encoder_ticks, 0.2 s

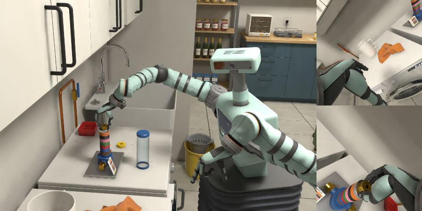R joints 112 51 -85 85 100 -92 102, 637 -126 198, 1 0 -100, 97 -24 1, 22, tips 14 19 104, 21 54 106, 6 53 105. L joints -42 85 87 121 131 -102 52, 337 449 267, 0 0 -100, -100 0 0, 61, tips 13 10 103, 13 -89 104, 5 -37 63. Torso joints 196. Base. Camera 642 1286 832, -16 -92 -36, -99 16 2
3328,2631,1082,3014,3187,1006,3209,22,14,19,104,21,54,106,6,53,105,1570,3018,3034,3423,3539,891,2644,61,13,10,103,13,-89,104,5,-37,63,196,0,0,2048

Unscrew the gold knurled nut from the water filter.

3293,2655,1126,3022,3175,1067,3054,6,13,36,100,19,44,103,5,44,101,1569,3018,3036,3425,3539,890,2646,61,13,10,103,13,-89,104,5,-37,62,196,0,0,2048
